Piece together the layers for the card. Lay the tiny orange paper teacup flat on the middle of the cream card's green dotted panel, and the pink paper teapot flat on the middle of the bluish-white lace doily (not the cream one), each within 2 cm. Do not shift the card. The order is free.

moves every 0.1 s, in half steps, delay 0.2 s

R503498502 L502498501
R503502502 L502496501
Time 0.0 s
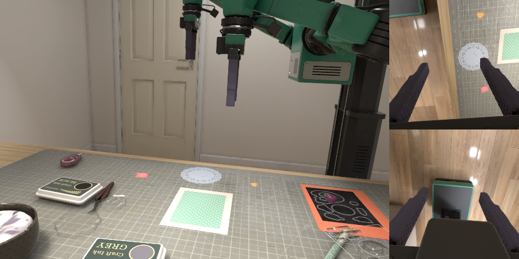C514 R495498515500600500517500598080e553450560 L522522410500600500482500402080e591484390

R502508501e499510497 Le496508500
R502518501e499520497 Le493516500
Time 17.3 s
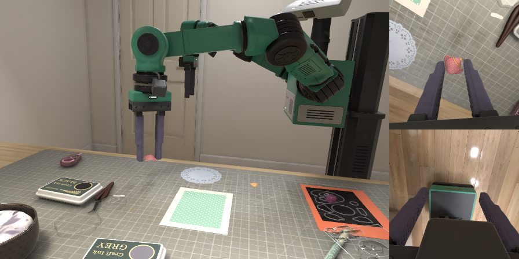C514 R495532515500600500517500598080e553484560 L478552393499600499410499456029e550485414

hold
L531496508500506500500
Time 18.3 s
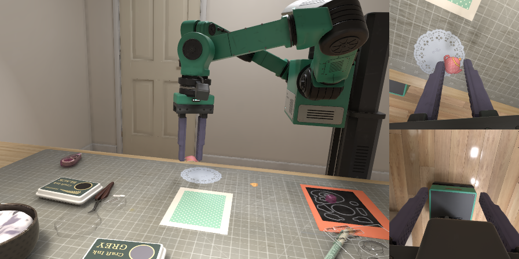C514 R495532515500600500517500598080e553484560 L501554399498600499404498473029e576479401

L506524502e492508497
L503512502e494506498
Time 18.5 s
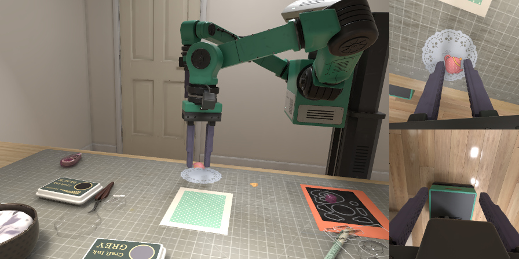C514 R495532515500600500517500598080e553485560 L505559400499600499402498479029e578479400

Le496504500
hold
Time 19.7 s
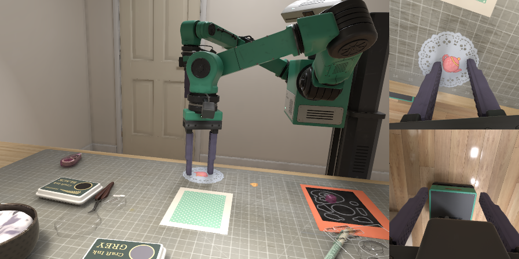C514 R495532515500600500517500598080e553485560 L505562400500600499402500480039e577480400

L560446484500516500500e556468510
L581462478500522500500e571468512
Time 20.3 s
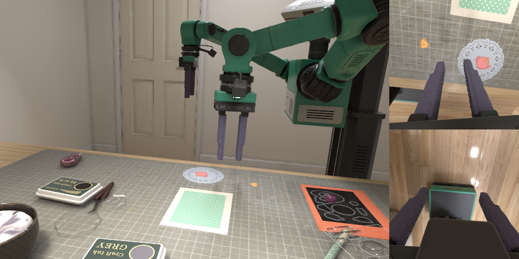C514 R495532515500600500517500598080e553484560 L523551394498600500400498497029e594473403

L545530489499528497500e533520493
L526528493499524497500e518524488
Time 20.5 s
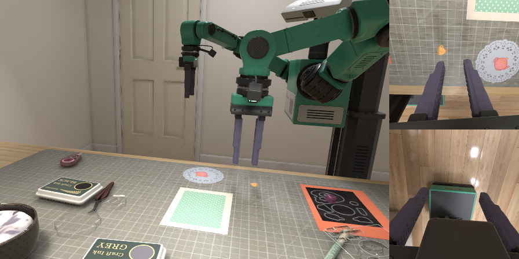C514 R495532515500600500517500598080e553485560 L532554391499600500401499510029e605475403

L513524499498520499500e507520490
L504514500498512499500
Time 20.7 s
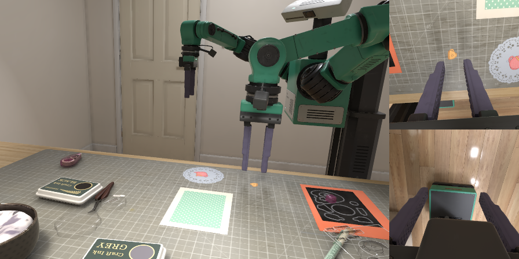C514 R495532515500600500517500598080e553485560 L535556390499600500402499518029e606476403

hold
hold
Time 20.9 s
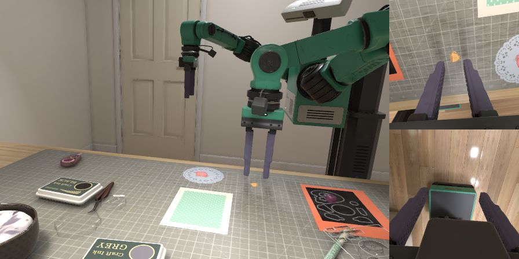C514 R495532515500600500517500598080e553485560 L536559390499600500403499524029e607478401

hold
L500504496500502500500
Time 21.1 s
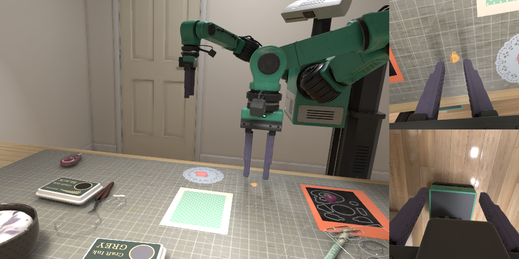C514 R495532515500600500517500598080e553485560 L536559390500600500403500525029e607478401

L498512492500504500500
L499514494
L500510500499504502500
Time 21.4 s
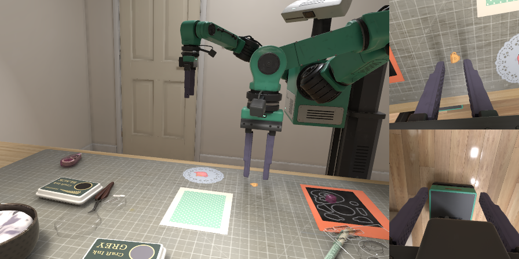C514 R495532515500600500517500598080e553485560 L535560389500600500403500526029e606479401

L502508501
L502506501
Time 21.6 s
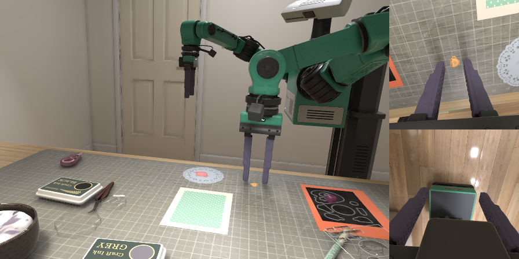C514 R495532515500600500517500598080e553485560 L535561389500600500404500526029e606479401

L502504501
hold
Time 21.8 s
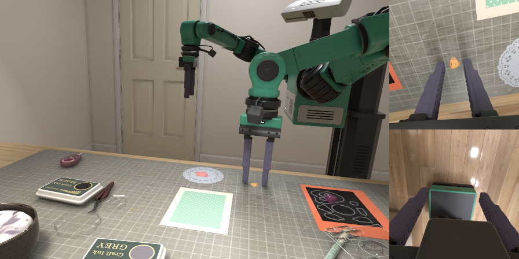C514 R495532515500600500517500598080e553485560 L535562389499600499404500528029e606479400

hold
hold
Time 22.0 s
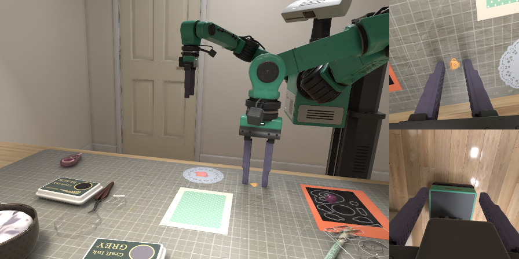C514 R495532515500600500517500598080e553485560 L535563389499600499404500528029e606479400

L502498501500500500489
hold
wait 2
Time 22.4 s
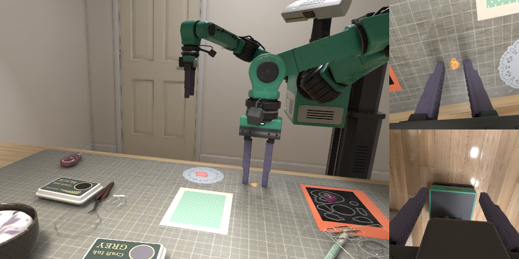C514 R495532515500600500517500598080e553485560 L535563389500600499404500528029e605479400

L502498501500500500497
hold
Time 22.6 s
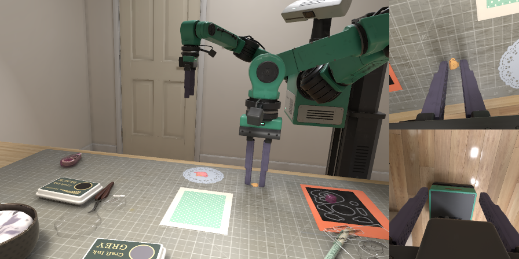C514 R495532515500600500517500598080e553485560 L535563389500600499404500528018e605479400

hold
hold
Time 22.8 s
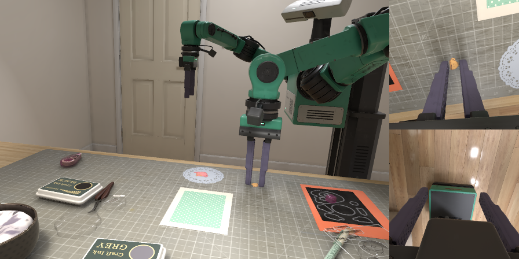C514 R495532515500600500517500598080e553485560 L535563389500600500404500528016e605479400

L500478500
L497458498
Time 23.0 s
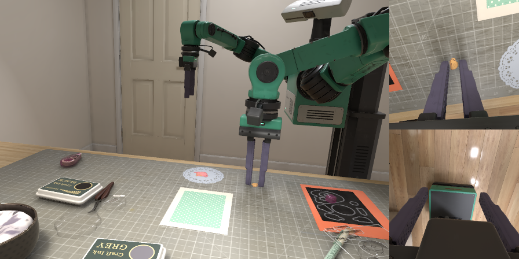C514 R495532515500600500517500598080e553485560 L535563389500600500404500528015e605479400

L491450492
L487454487
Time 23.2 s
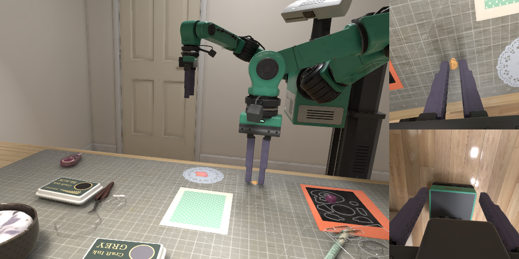C514 R495532515500600500517500598080e553485560 L535560389500600500404500528015e606479400

L490470489
hold
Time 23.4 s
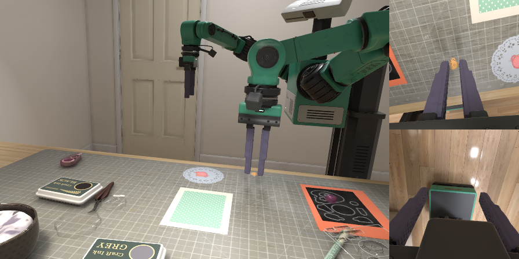C514 R495532515500600500517500598080e553485560 L533554387500600499404500528015e605479400

L502498501
hold
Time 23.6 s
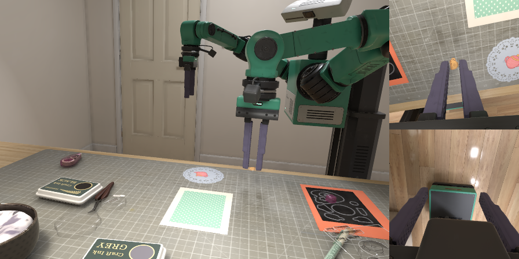C514 R495532515500600500517500598080e553485560 L532552386500600500404500528015e605479400

hold
hold
hold
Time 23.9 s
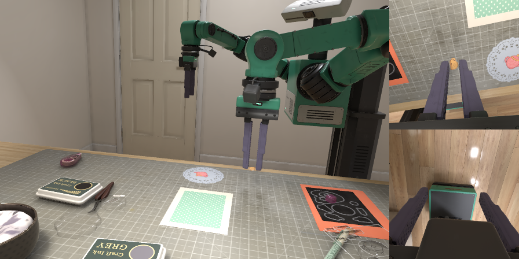C514 R495532515500600500517500598080e553485560 L532552386500600500404500528015e605479400

L500498500
hold
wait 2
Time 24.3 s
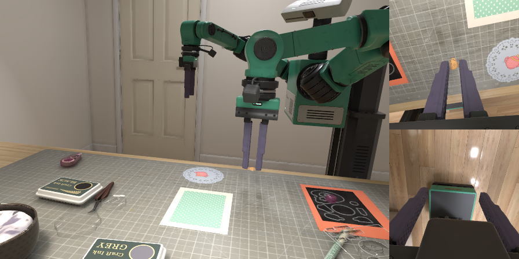C514 R495532515500600500517500598080e553485560 L532552386500600500404500528015e605479400

L485498486
L465498465
L444498447
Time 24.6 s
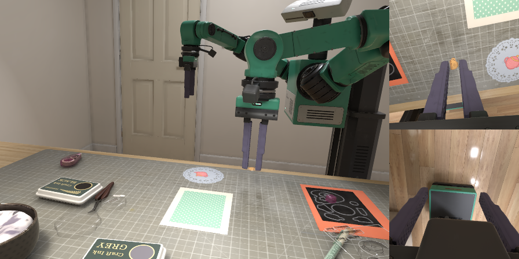C514 R495532515500600500517500598080e553485560 L532553386500600500404500528015e605479400

L432498437
L428498434
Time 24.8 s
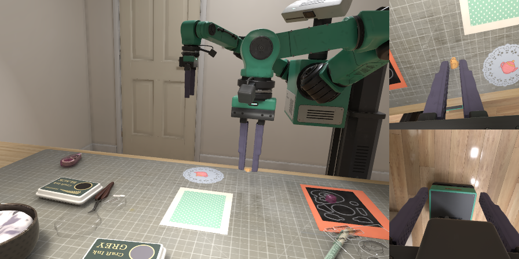C514 R495532515500600500517500598080e553485560 L527552381500600500404500528015e597483397

L430500438
L444508447
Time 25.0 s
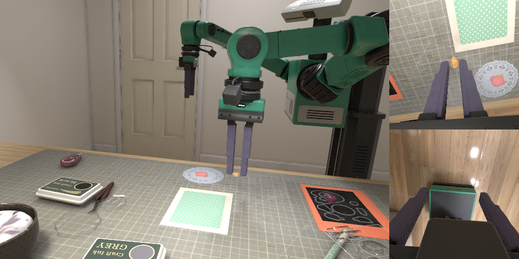C514 R495532515500600500517500598080e553485560 L521552376500600500404500528015e593486395

L455518456498500503500
L470530469
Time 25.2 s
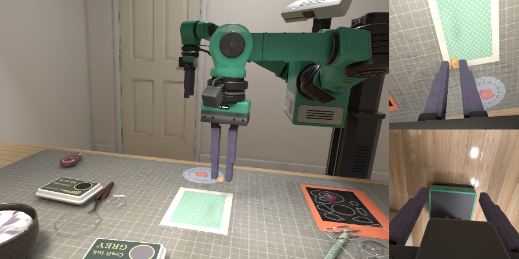C514 R495532515500600500517500598080e553485560 L513552370500600500404500528015e584493393

L486538481497498501500
L494530491
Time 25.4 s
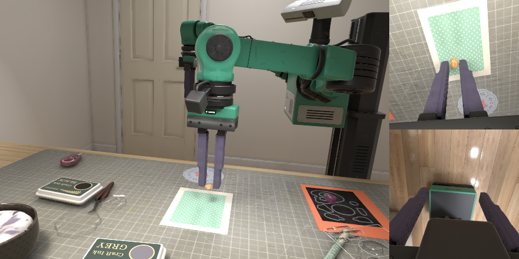C514 R495532515500600500517500598080e553485560 L507555364500600501404499528015e575507392

L498520499
R503498502 L502510501
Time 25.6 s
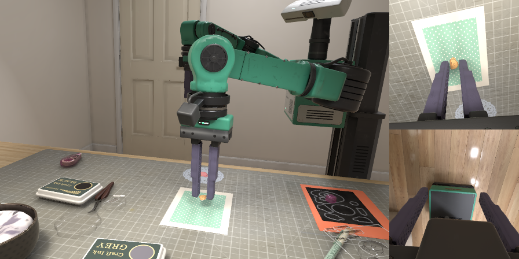C514 R495532515500600500517500598080e553485560 L506560362500600501404500527015e573512393

hold
hold
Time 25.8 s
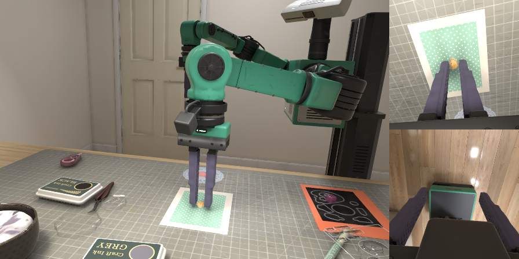C514 R495532515500600500517500598080e553485560 L505561362500600500404500527015e573512393

hold
hold
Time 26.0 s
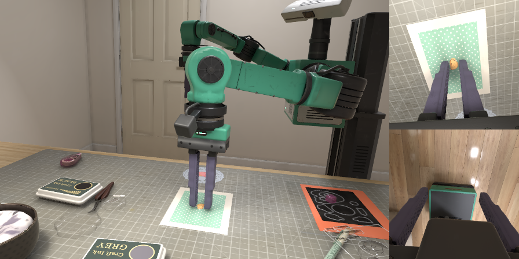C514 R495532515500600500517500598080e553485560 L505562362500600500404500527015e573512393

hold
L505496503
hold
L505498503
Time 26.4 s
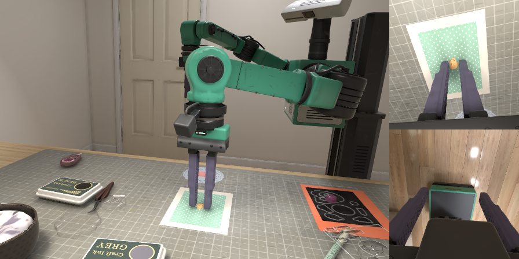C514 R495532515500600500517500598080e553485560 L505562362500600500404500527015e573512393

hold
hold
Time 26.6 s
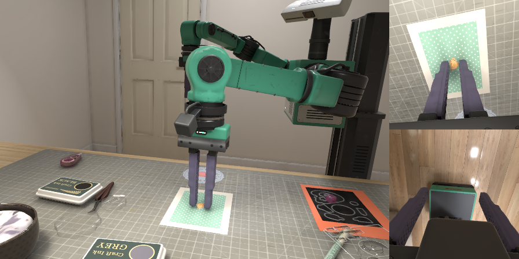C514 R495532515500600500517500598080e553485560 L505562362500600499404500527015e574511393

L503498502500500500510
hold
